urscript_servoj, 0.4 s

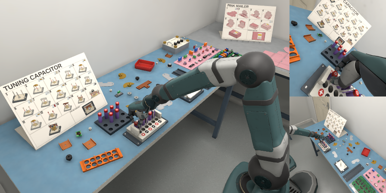R joints 8 18 115 9 3, 595 -56 72, 0 3 -100, 99 -17 0, 11, tips 15 27 124, 16 63 125, 7 44 63. Torso joints 564. Base. Camera 183 582 797, 40 -69 -60, -85 -52 3
servoj([0.1355, 0.3198, 2.0137, 0.1635, 0.0445])
rq_move(225)
set_thumb([0.015, 0.027, 0.124])
set_index([0.016, 0.063, 0.125])
set_middle([0.007, 0.044, 0.063])
set_torso([0.564])
set_base([0.000, 0.000, 0.0000])

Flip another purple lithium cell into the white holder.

servoj([0.1359, 0.3140, 2.0117, 0.1712, 0.0443])
rq_move(222)
set_thumb([0.015, 0.027, 0.125])
set_index([0.015, 0.066, 0.125])
set_middle([0.007, 0.044, 0.069])
